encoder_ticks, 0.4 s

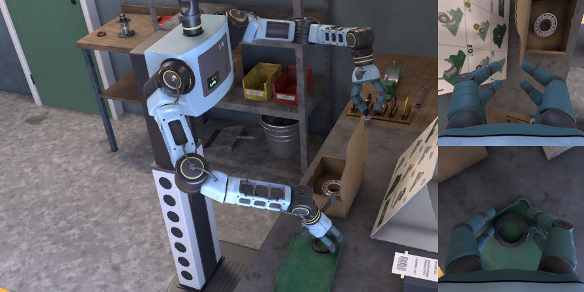R joints 42 42 -59 70 78 -56 42, 548 -226 27, 19 38 -91, 89 -46 0, 49, tips 19 -32 131, 19 33 131, -19 38 132, -19 -38 132. L joints 64 44 -56 91 75 -81 40, 574 175 261, 25 -31 -92, -97 -5 -25, 33, tips 19 25 131, 19 -24 131, -19 -24 131, -19 25 131. Torso joints 842. Base. Camera 908 -1331 1160, -44 71 -55, 88 45 -13
2523,2522,1373,2846,2936,1413,2528,49,19,-32,131,19,33,131,-19,38,132,-19,-38,132,2771,2547,1409,3083,2906,1121,2501,33,19,25,131,19,-24,131,-19,-24,131,-19,25,131,842,0,0,2048

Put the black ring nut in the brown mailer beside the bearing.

2534,2599,1393,3008,2911,1367,2664,50,19,-33,131,19,33,132,-19,23,130,-19,-24,130,2770,2548,1409,3086,2906,1121,2502,33,19,24,130,19,-24,131,-19,-24,131,-19,24,131,842,0,0,2048
